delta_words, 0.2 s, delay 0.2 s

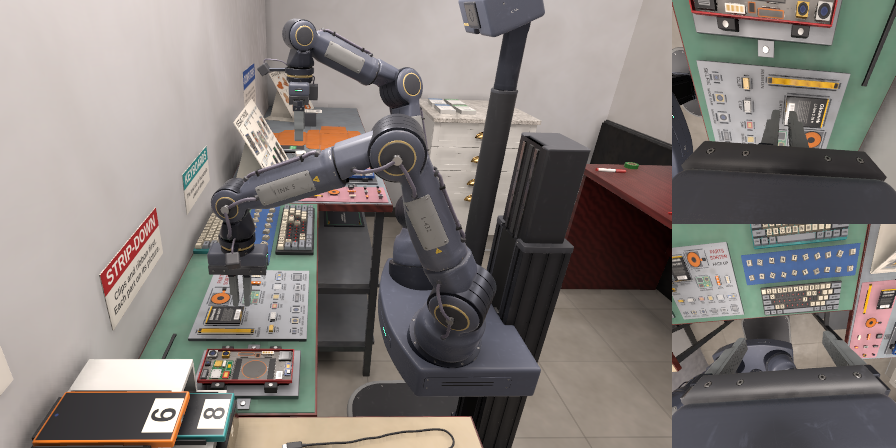R -83 280 1111, 0 100 0, -4 0 100, 110. L -177 546 748, 0 100 0, -100 0 -3, 12. Base. Camera 604, 2 44 90, 100 -3 0

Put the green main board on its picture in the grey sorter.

R right 0 tipaway 0 L left 2 near 100 tipaway 0 B500500500
